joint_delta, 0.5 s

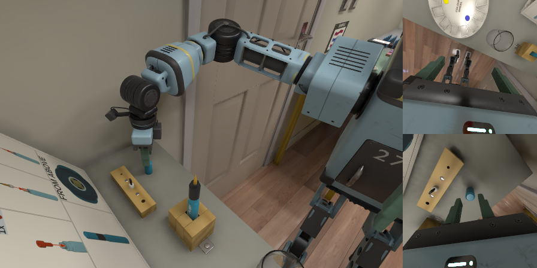R joints -7 101 12 87 101 -76 48, 398 -609 68, 0 0 -100, -75 -66 0, 38. L joints 142 3 -97 79 -57 92 -105, 429 -52 291, 0 0 -100, 0 -100 0, 110. Torso joints 465. Base. Camera 714 -219 547, -66 -43 -62, -60 80 7

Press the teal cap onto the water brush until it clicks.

R462505504496506533498500 L500500500499500500500500 B500500500
